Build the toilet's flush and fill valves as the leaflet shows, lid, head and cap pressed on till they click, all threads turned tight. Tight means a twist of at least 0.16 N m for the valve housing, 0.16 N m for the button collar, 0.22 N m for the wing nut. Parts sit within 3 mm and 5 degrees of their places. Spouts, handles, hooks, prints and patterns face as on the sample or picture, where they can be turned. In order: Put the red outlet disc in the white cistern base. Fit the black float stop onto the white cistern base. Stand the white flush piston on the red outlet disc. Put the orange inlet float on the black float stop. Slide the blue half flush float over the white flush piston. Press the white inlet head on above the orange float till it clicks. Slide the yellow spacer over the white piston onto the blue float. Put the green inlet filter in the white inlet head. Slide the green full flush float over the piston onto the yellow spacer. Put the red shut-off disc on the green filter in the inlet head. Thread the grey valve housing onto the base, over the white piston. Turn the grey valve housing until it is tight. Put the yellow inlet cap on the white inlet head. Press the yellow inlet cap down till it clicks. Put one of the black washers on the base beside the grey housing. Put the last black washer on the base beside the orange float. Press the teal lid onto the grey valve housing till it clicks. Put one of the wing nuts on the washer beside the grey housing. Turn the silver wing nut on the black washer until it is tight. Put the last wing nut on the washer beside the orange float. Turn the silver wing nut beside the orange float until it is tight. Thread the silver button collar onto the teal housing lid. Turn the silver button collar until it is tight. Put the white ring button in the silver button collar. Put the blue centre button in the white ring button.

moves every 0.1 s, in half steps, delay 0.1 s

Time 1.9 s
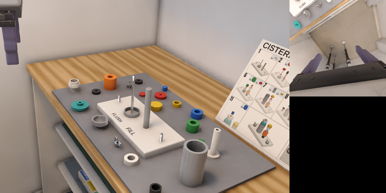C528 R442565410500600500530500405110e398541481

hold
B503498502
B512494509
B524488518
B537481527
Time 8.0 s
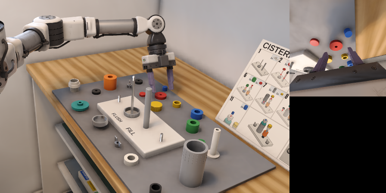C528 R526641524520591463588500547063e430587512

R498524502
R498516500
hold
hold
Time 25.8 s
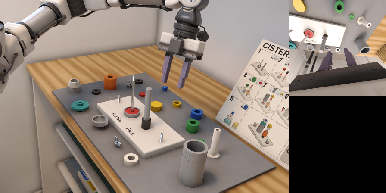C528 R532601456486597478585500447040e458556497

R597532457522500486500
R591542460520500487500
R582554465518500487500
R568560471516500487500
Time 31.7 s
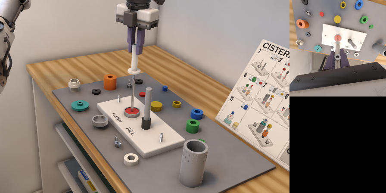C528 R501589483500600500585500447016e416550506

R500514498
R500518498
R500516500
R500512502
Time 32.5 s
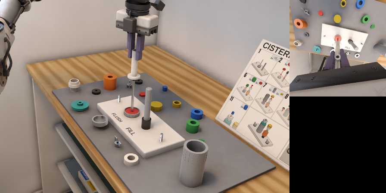C528 R501593483500600500585500447016e416551507

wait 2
R500510500
R500522500
R500542500
R500556500
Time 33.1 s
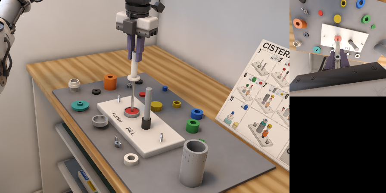C528 R501596483500600500585500447016e416553508

R500568500
R500570500
R500570500
R500568500
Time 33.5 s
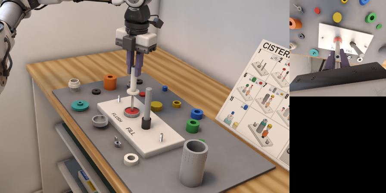C528 R501610483500600500585500447016e415560510

R500560500
R500548500500500498514
R500532500
R500520500
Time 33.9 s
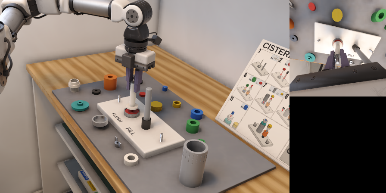C528 R501621483500600500585500447016e415565511

hold
hold
R500500500
hold
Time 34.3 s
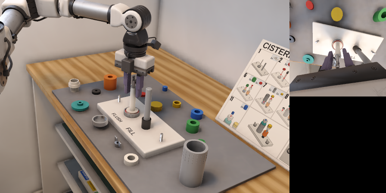C528 R501623483500600500585500447030e415566511

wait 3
R500488500
R500472500500500500537
R500446500
R498426502
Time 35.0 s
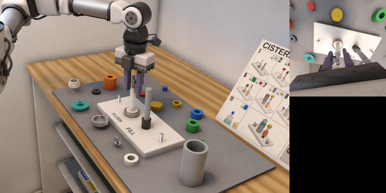C528 R501618483501600500585499447030e415563511

R496422511
R490432526500498500500
R476460556500494502500
R466484582500492502500
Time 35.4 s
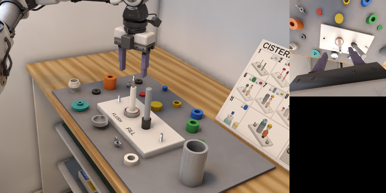C528 R499604488500600500586500448067e412558509

R459510599500490500500
R457524604500490500500
R455536602500490500500
R457542600500490500500e457524498
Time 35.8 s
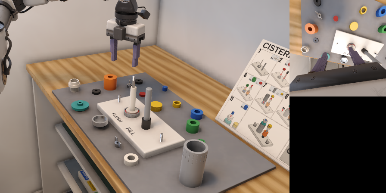C528 R490608508500600500589500454067e401563509

R458550597502492500500
R462556595502492500500
R465560586500492500500
R467562578500492500500
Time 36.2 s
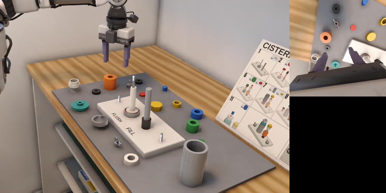C528 R482619527500600499592500460067e394569509

R475558559
R482550541502496500500
R491534522
R497522509
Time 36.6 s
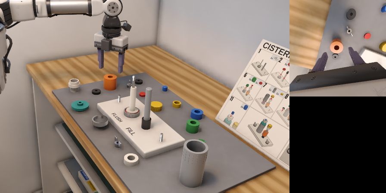C528 R478629537500600500593500462067e392574509

hold
R500504500
hold
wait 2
R500510500
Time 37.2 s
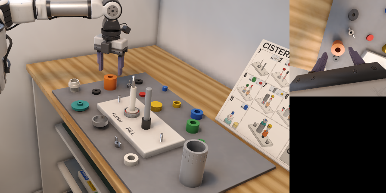C528 R478631537500600500593500462067e392575510

R500522500
R500536500
R502540500
R502532500
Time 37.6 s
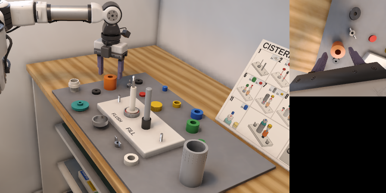C528 R478637537500600500593500462067e391578510

R500520500
hold
R500504500
hold
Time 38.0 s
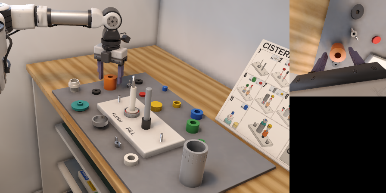C528 R478640537500600500593500462067e391579510

R500500500500500500474
hold
hold
hold
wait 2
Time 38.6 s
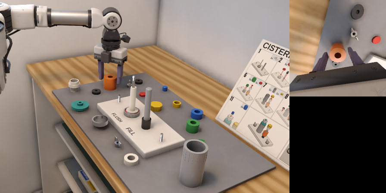C528 R478640537500600500593500462049e391579510

hold
hold
R500494500500500500496
R500482498
R503460491
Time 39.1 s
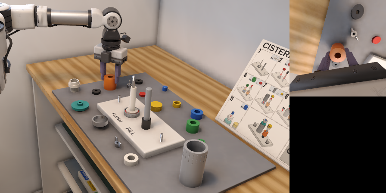C528 R478639537500600500593500462045e391578510

R509436482500498500500
R517418465500494502500
R526412447500492502500
R532414432500490500500
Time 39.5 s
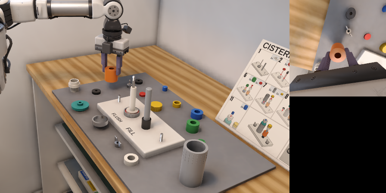C528 R480625532500600501594501465045e393570509

R537420424498490500500
R540428417498488500500
R541436413498488500500
R545442408500488500500
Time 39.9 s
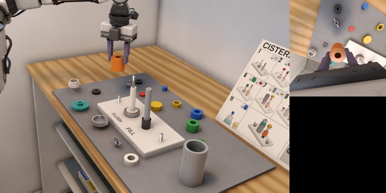C528 R488610516500600500596500472045e400561509

R544448406500488500500
R546452404500486500500
R546456402498486498500
R548462402498486498500
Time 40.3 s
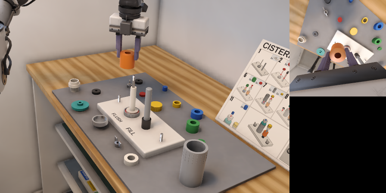C528 R497599497500600501598500481045e410553507

R549470399500486500500
R549478399500486500500
R548490402500488500500e580496492
R540504415498488498500e570514497
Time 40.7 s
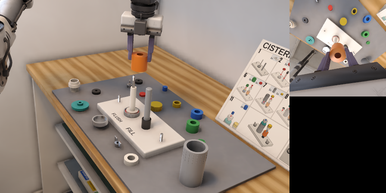C528 R507593477500600500600500491045e424547505

R531520437498492500500
R519526463500494500500
R509522482
R503514493
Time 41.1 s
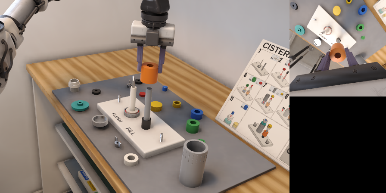C528 R513597465500600500600500497045e432549504

hold
R500502500
hold
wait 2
R500508502
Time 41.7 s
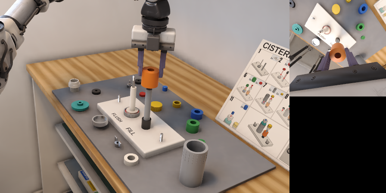C528 R513598465500600500600500497045e432550504

R500514502
R500518502
R500516500
R500512500
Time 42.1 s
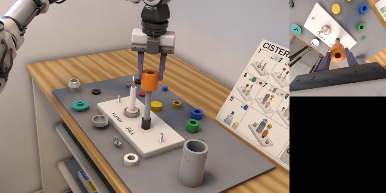C528 R513601465500600500600500496045e432551505

R500510500
hold
hold
hold
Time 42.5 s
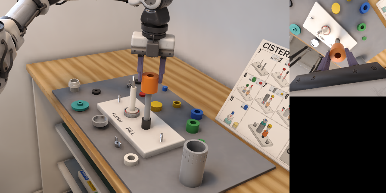C528 R513603465500600500600500496045e433551505

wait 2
R500510500
R498524500
R498544500
R500560500
R502568500
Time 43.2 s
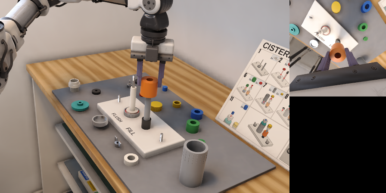C528 R513609465500600500600500496045e433555507

R500570498
R500562500
R500554500500500498515
R500536500
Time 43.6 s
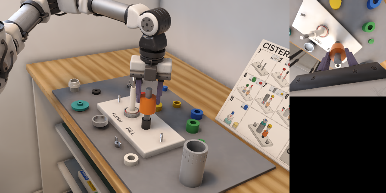C528 R513622465500600500600500496045e434561508

R500522500
hold
hold
R500500500
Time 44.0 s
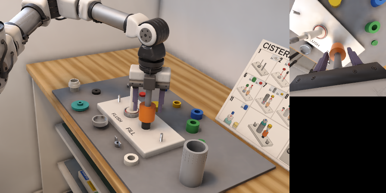C528 R513626465501600500600499496060e434562508

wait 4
R500488500
R500474500
R500450500
R500432502
